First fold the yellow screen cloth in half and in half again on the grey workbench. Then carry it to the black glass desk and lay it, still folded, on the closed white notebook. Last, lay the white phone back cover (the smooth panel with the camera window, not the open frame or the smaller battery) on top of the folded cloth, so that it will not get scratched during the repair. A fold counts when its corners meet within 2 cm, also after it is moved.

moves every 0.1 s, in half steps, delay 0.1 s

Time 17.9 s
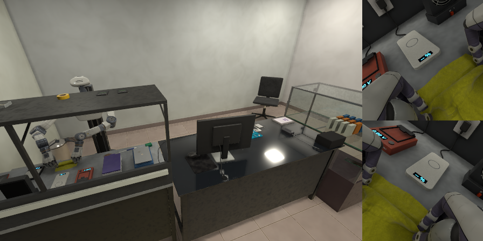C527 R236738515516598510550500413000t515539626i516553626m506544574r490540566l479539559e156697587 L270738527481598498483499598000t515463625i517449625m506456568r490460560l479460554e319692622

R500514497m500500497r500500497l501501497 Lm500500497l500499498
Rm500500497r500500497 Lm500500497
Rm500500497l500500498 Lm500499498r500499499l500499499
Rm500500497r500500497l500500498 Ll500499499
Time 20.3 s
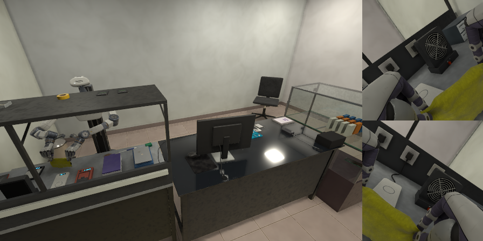C527 R234719512519590462517458411000t515539625i517553626m506545564r490543556l479542551e149703594 L270719512481590462517542589000t515462625i517448626m506455563r490457556l478458551e326687624

hold
Lr500500501
hold
hold
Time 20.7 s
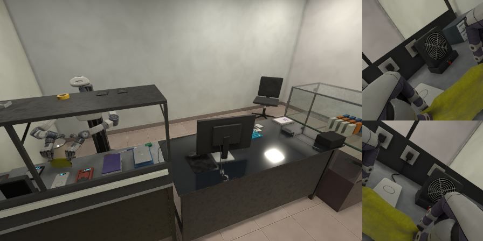C527 R234719512519590462517459411000t515539625i517553626m506545564r490543556l479542551e149703594 L270719512481590462517541589000t515463625i517449626m506455563r490457556l478458551e326687624

hold
hold
hold
hold
R500522517494500500500 L500522517494500500500
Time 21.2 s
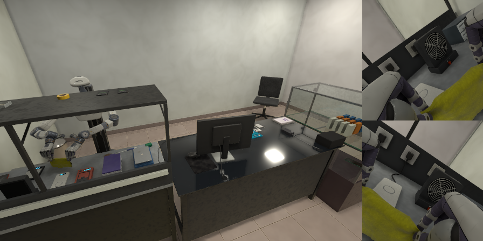C527 R234719512519590462517459411000t515539625i517553626m506545564r490543556l479542551e149703594 L270719512481590462517541589000t515463625i517449626m506455563r490457557l478458551e326687624

R500544534487500501500e480524528 L498544535486500500500
R501560550483500500500i501489496 L500560548482500501500t501488496
R501556552480500500500i500490497 L498556552480500500500t501489497
R501552558480500500500 L499552557480500500500
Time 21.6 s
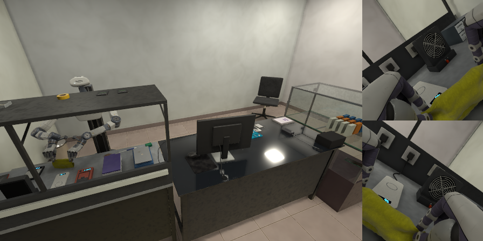C527 R234725517518588456517453414000t515539625i517553626m506545564r490543556l479542551e147707598 L270725518481587455517548586000t515463625i517449626m506455563r490457557l478458551e329696629

R498546561482500501500 L499546559480500500500
R500536554484500501500 L501536552484500501500t501488496
R500526542487500501500t501512496 L501526541489500500500
R501516524 L501514524
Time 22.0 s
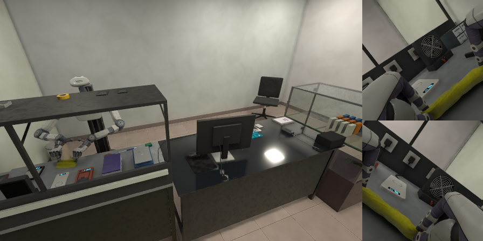C527 R233734528518582445517442420000t515539625i516552626m506545564r490543556l479542551e143715607 L270734528481581445517558580000t515463625i517449626m506455563r490457557l478458551e331712642

L501506510497500500500t501489497
hold
hold
hold
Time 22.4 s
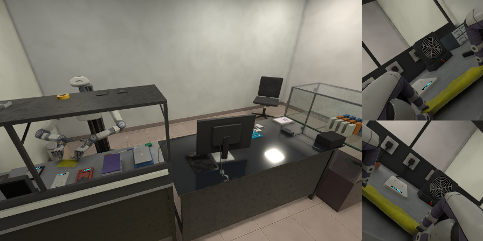C527 R234736531518580443517440422000t515539625i516552626m506545564r490543556l479542551e143717610 L270736531481579442517561578000t515463625i517449626m506455563r490457557l478458551e331715646

Rt501510497i501493498r500499501 Lt500491497i501509497m500501501r500501500l501501501
Rt501499499i500504500m500499504r500498504l500500502 Lt500501499i499497500m500501505r500500502l500500503
Rt501487499i499515500m500500506r500497505l500499504 Lt500512499i499484500m500500506r500501505l501503505
Rt500483499i498522500m500498508r500498507l501498506 Lt500515499i498476501m500500506r500502508l500501504
Rm500499507l501498505 Li499480500m500500506
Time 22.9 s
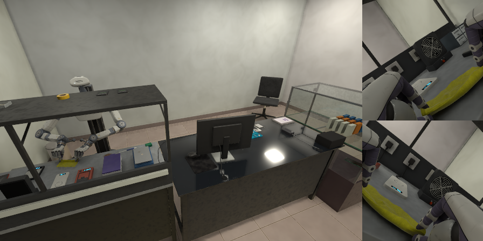C527 R234736531518580443517440422004t515533625i516559627m506544569r490540561l478541554e143717610 L270736531481580442517560578005t515468624i516441627m506455569r490458561l478460555e331715646

Rt499490500i499509499m500499504r500500504 Lt500511500i499491499m500501504r500502503l500500502
Rt500491500i500501499l500500502 Lt500510501m500501503r500500502
Rt500491501l500500501 Lt500510501i500501499r500500501
Rt500490501 Lt500510502l501500502
Lt500511501
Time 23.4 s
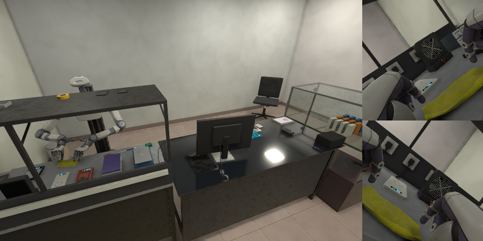C527 R234735531518580442517440422017t515525623i515572625m506543574r490540566l479540559e143717610 L270735531481579442517561578018t515475623i515428625m506457574r490460566l478461558e331715646

Rt499490501
Lt500511501
R494500506507500499500t499490501 L503502506508500500500t500511501
R487492515520500500500t499489502 L511494514520500500500t500512502
R480482520531500500500 L518482519531500500500
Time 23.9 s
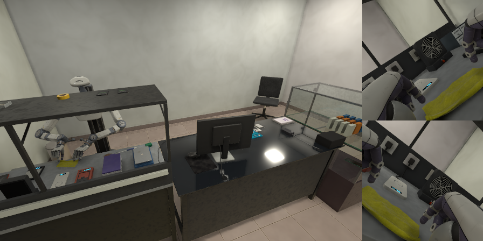C527 R233735532519581445517442420021t515522624i515572625m506543574r490540566l479540559e143716609 L270735532481581444517558579021t516478624i515428625m506457574r490460566l479460559e331714645

R479470518538500499500e476454473 L522472517538500499500t499508501
R480460511541500499500t500504500e482448464 L521462510541500499500t499501500
R484454501541498499500t501507499 L518454502541502499500t500493499
R487454490540498500500t501507499 L513452490541502499500t500492499e503410449
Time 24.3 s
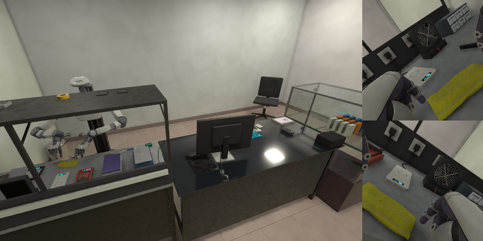C527 R229729536519592467517464408027t514516625i515572625m506543574r490540566l479540559e139709605 L275730536481592466517537591029t515486625i515428625m506457574r490460566l479460559e339701640

R489452483540500500500 L509452483542500500500e486414446
R492454480541500499500 L506452480542500500500t500497500
R493456482541500499500 L506456480540500500500
R494466486531500500500 L504464484531500500500
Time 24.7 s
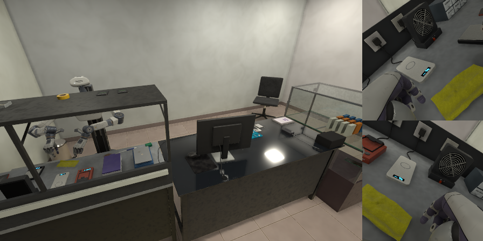C527 R227721534519598493517489402022t515521624i515572625m506543574r490540566l479540559e140700597 L277721534481598493518510598022t515479624i515428625m506457574r490460566l479460559e338685630

R499480493517500500500 L500480492
hold
L500500500
hold
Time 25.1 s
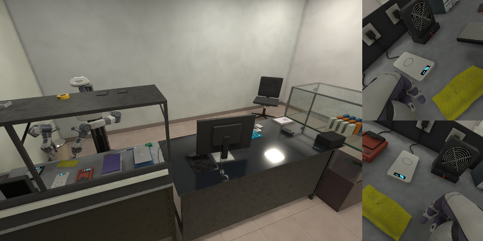C527 R227717533519598503517500401022t515521624i515572625m506543574r490540566l479540559e144697593 L277717532481598503517500598021t515479624i515428625m506457574r490460566l479460559e333679625

hold
hold
Rt500499500i500502501m500500501
Rt500493502i501510502m499501512
Rt500481502i502518502m499512533
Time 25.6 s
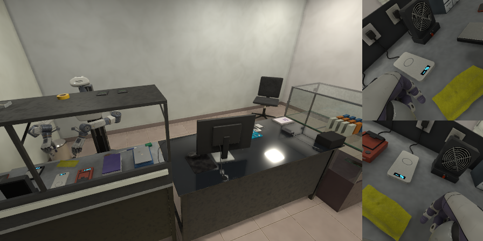C527 R227717533519598503517500401023t515521624i515574626m506543575r490540566l479540559e144697593 L277717532481598503517500598021t515479624i515428625m506457574r490460566l479460559e333679625

Rt500472499i505527499m498542547
Rt500475497i507523497m500555538
Rm501545516
Rm502527501
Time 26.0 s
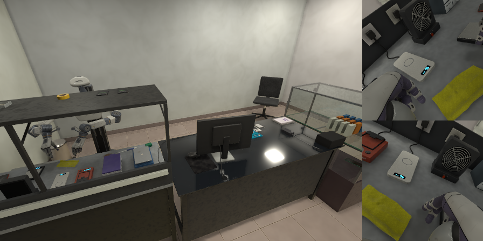C527 R227717533519598503517500401089t515492624i521603625m505588626r490540566l479540559e144697593 L277717532481598503517500598021t515479624i515428625m506457574r490460566l479460559e333679625

Ri502502499m501512499
hold
R504502496499490501500t500511501i501489500m500488500 L504496501500502500500
R513506493497476503500i500490500m500488500 L513490507
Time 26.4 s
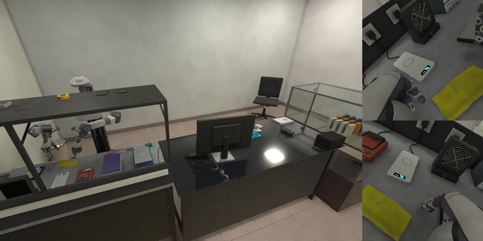C527 R227717533519598503517500402096t515489623i524602626m506605625r490540566l479540559e144697593 L277717532481598503517500598021t515479624i515428625m506457574r490460566l479460559e333679625

R520508489496464504500t500514501i500491500m500488500 L521484510497504500500
R524508487494458503500t500505500i500500499m500499500 L528482512496506501500
R524508487494458503500t500512501i500495501m500493500r500500499l500500499 L531480512496506501500
R523508489494460503500t500504500i500497500m500495500r500500501l500499500 L532478513496506501500
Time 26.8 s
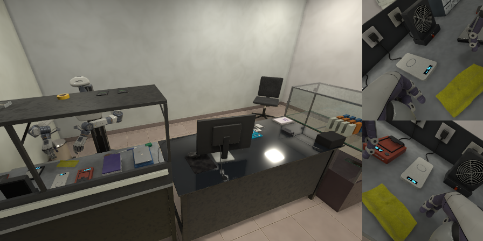C527 R230719531516599505541498409075t515503625i524592625m506593625r490540566l479540559e145697592 L281714534481598502521502598021t515479624i515428625m506457574r490460566l479460559e337679627

R523508489496458504500i500496500m500495500r500500501 L537476514494506500500
R524508487496458504500l500500501 L539474517494508500500
R526510489496458504500t500508500i500498500m500495500r500500499 L539474517496508501500
R526510489494458503500t501523498i499491500m500488498r500500497l501501498 L539472517496508501500
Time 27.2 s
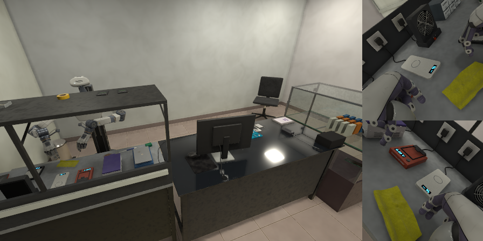C527 R235720528511599506564497423066t515507625i524588626m506587625r490540567l478539559e148696590 L288709537481598499525506597021t515479624i515428625m506457574r490460566l479460559e342678632

R523508489494458503500t500498500i500499500m500501500r500500499l501500500 L541472516496506501500
R523508489494460503500r500500501 L538474516494506500500
R523508489496458504500 L538474516494506500500e527486521
R523510489496458504500 L535476516497508500500
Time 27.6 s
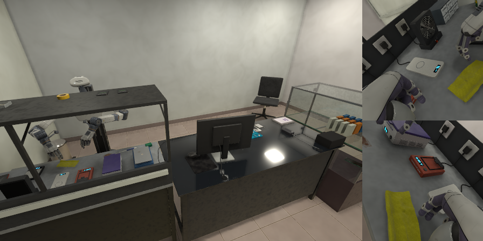C527 R239722526508600505583496445062t515509625i524586626m506586625r490540566l479539559e153695587 L296704540480598496529509595021t515479624i515428625m506457574r490460566l479460559e348677636

R523508489496458504500 L532478513497506500500
R523510489493458504500 L528480512497506500500
R523508489493460504500 L525482512497504500500
R523508489496460504500 L524484510497504500500
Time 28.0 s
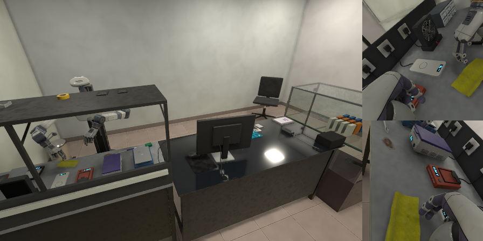C527 R244724524504600503595497470066t515506625i524586626m506587625r490540566l479539560e161694584 L302700543480598495533511594021t515479624i515428625m506457574r490460566l479460559e352675640

R524508487496458504500 L520486509497504500500
R524510487496458504500 L515490507
R520508492494466503500 L510494504499502501500
hold
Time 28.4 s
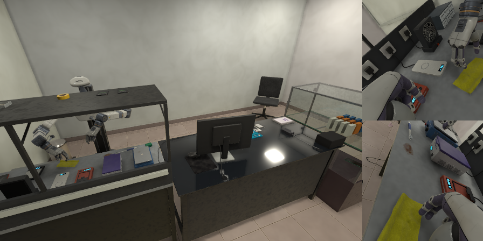C527 R248726522501600501600500498066t515506625i524586626m506587625r490540566l479539560e172691581 L306697544480598494535513593021t515479624i515428625m506457574r490460566l479460559e354675643

hold
hold
hold
hold
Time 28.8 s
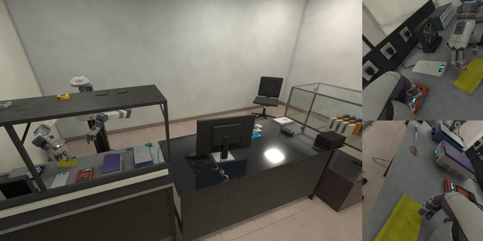C527 R249726521500600500600500503066t515506625i524586626m506587625r490540566l479539560e175690580 L306697545480598494535513593021t515479624i515428625m506457574r490460566l479460559e355675643

R511512511501500501500
R521526521
R525538529
R520542523
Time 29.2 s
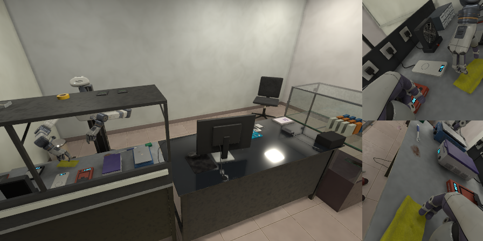C527 R251729524500600500600500503066t515506625i524586626m506587625r490540566l479539560e175692580 L306697545480598494535513593021t515479624i515428625m506457574r490460566l479460559e355675643

R513542513
R506536506
R501520501
R500508500
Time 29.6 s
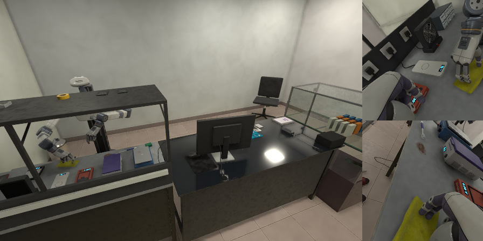C527 R254737527500600500600500503066t515506625i524586626m506587625r490540566l479539560e176696582 L306697545480598494535513593021t515479624i515428625m506457574r490460566l479460559e355675643

R500500500
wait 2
R500502500
R500506500
R500508500
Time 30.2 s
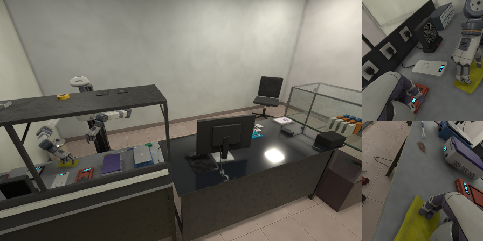C527 R254737527500600500600500503066t515506625i524586626m506587625r490540566l479539560e176696582 L306697545480598494535513593021t515479624i515428625m506457574r490460566l479460559e355675643

R500510500
R500510500
R500512500
hold
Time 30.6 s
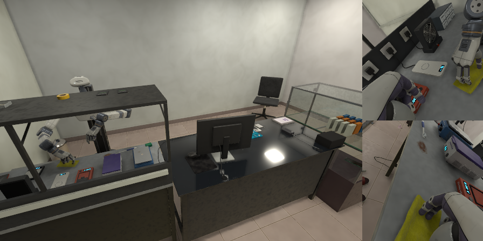C527 R254738527500600500600500503066t515506625i524586626m506587625r490540566l479539560e176697583 L306697545480598494535514593021t515479624i515428625m506457574r490460566l479460559e355675643

R500512500i500501500
hold
Rt500501500
hold
Rt500504500i500496500m500495501
hold
Ri500496500m500495500
Rt500504500i500496500m500495500
Rt500504500i500495500m500495500
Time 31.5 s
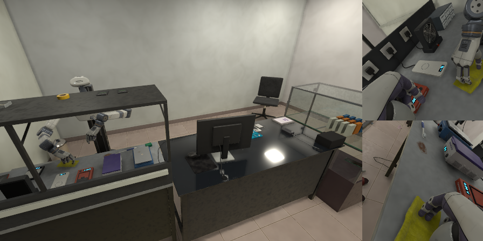C527 R254738527501600500600499503061t515508625i524583626m506584625r490540566l479539560e176697583 L306697545480598494535514593021t515479624i515428625m506457574r490460566l479460559e355675643

Rm500495500
Rt500505500i500495500m500495500
Ri500495500m500495500
Rt500505500i500495500m500495500
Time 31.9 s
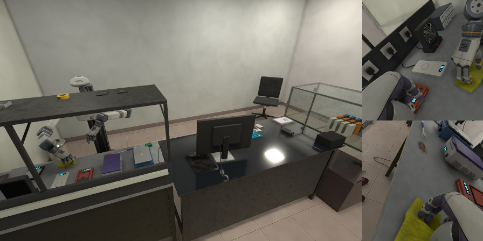C527 R254738527501600500600500503054t515510625i524580626m506578625r490540566l479539560e176697583 L306697545480598494535514593021t515479624i515428625m506457574r490460566l479460559e355675643

Rt500505500i500495500m500495500
Rt500505500i500495500m500495500
Rt500505500i500494500m500495500
Rt500505500i500494500m500495500
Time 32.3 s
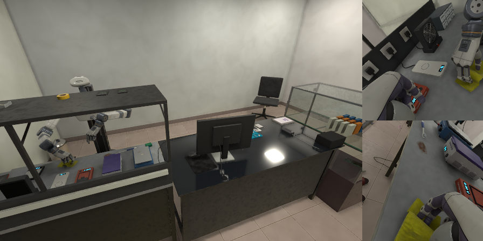C527 R254738527500600500600500503046t515513625i524576626m506572625r490540566l479539560e176697583 L306697545480598494535514593021t515479624i515428625m506457574r490460566l479460559e355675643

Rt500505500i500494500m500495500
Rt500505500i500494500m500495500
Rt500506500i500494500m500495500
Rt500506500i500494500m500495500
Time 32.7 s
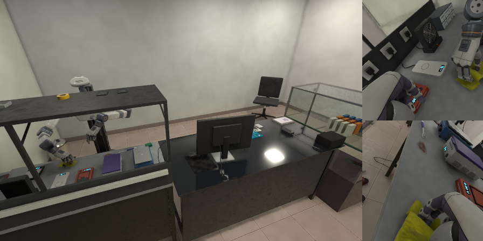C527 R254738527500600500600500503036t515517625i524570626m506566625r490540566l479539560e176697583 L306697545480598494535514593021t515479624i515428625m506457574r490460566l479460559e355675643

Rt500506500i500494500m500495500
Rt500506500i500494500m500495500
R497512500t500506500i500494500m500495500
Rt501507500i500493500m500495500
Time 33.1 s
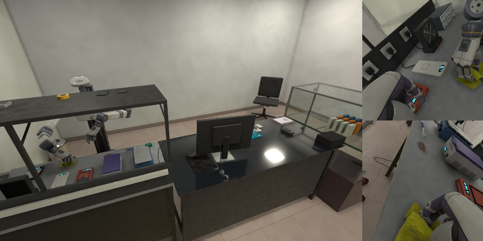C527 R254738527500600500600500503024t514523625i524564626m506560625r490540566l479539560e176697583 L306697545480598494535514593021t515479624i515428625m506457574r490460566l479460559e355675643

Rt501507500i500493500m500495500
Rt500507500i500493500m500495500
Rt500507500i500493500m500495500
Rt500507499i500493499m500495500
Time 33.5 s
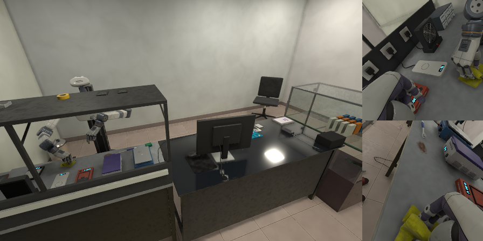C527 R254738527500600500600500503010t515530625i524555626m506554625r490540566l479539560e176697583 L306697545480598494535514593021t515479624i515428625m506457574r490460566l479460559e355675643

Rt500507499i500493498m500495500
Rt500507500m500496500
Rt500503500i499499500m500499500
Rt501510497i498496499m499496498r500500499l500500499
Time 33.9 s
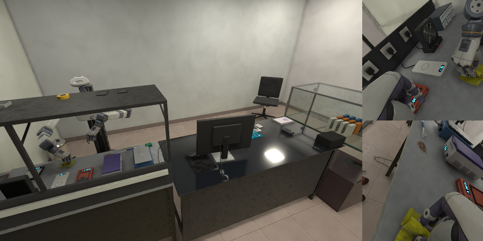C527 R254738527500600500600500503000t515534625i524548625m506549626r490540566l479539560e176697583 L306697545480598494535514593021t515479624i515428625m506457574r490460566l479460559e355675643

R497512500t502518494i497492497m499491496r500500497l500500497
Rt502521492i497490496m499490495
Ri497491496r500500497l501500497
Rr500500497l501501498
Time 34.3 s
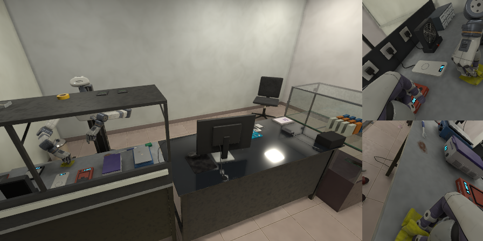C527 R254738527500600500600500503000t515535625i524548625m507548626r490540564l479539557e176697583 L306697545480598494535514593021t515479624i515428625m506457574r490460566l479460559e355675643

Rr500500497l501501498
Rr500500497l500500498
Rr500500497l500500498
Rl500500498
Rr500501498l500501498
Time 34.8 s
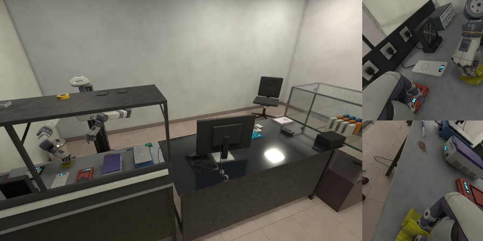C527 R254738527500600500600500503000t515535625i523548625m507548626r490540559l479540553e176697583 L306697545480598494535514593021t515479624i515428625m506457574r490460566l479460559e355675643

R499496499501500499500r500501498
R499486499501502496500l500501499
R501466499502502490500r500501499l500501499
R506446500502500484500
R513440502502500479500r499501499
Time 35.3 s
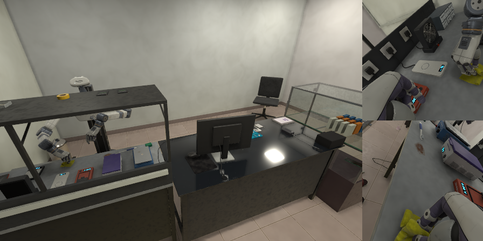C527 R254735526503600500600497502000t515535625i523548625m507548626r490541557l478541552e175697583 L306697544480598494535513593021t515479624i515428625m506457574r490460566l479460559e355675643

R521448499502500473500r499501499
R530462499502500467500
R534470497500500463500r500502499
R535474499500500463500
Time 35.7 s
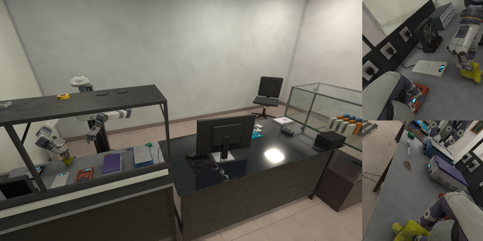C527 R258725526520598501598480502000t515535625i523548625m507548626r490542556l478542551e174697583 L306697545480598494535513593021t515479624i515428625m506457574r490460566l479460559e355675643

R534476497500500466500
R525484497502500476500
hold
hold
